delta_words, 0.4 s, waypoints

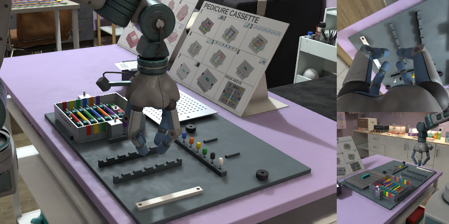R -27 441 874, -1 100 1, 58 0 81, 32, tips 0 -26 158, 26 0 157, 0 25 158, -26 0 157. Base. Camera 544, 1 39 92, 100 -2 0

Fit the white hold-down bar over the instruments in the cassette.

R right 35 down 28 near 63 ccw 15 tipright 1t500500500i500500501m500500500r500500500 B500500500
